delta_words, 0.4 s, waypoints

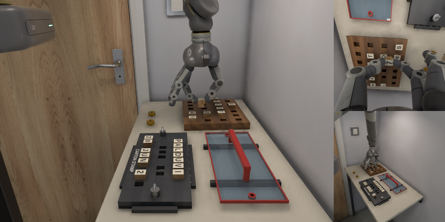R 103 256 784, 1 100 0, -100 1 3, 18, tips 0 -22 175, 30 96 176, 0 19 178, -30 99 175. Camera 354, -1 36 93, 100 4 0

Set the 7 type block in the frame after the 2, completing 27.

R left 55 up 8 near 109 tipaway 0 close 15t500514495i500499501m500478491r500498501
